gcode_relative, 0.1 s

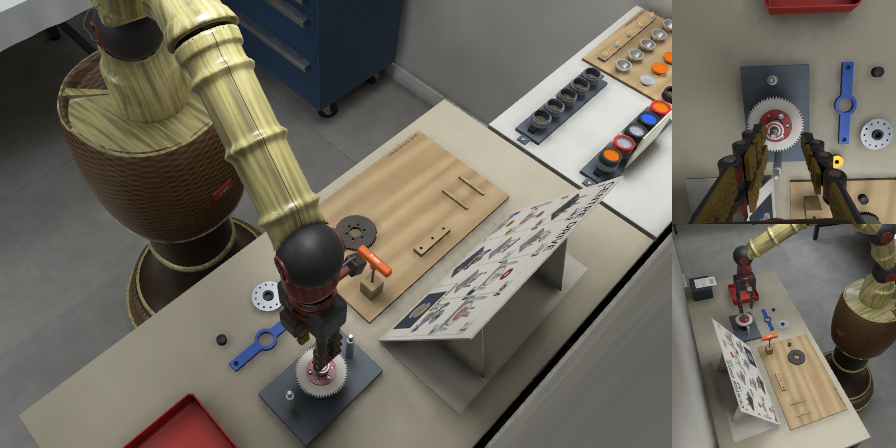R 665 -231 156, 0 0 -100, -99 13 0, 39. Base. Camera 908 -507 1039, -34 45 -83, 79 61 1

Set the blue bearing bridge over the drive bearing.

G91 G1 X-21.5 Y-0.1 Z-3.4 A0.0 B-0.1 C-0.3 S54.6
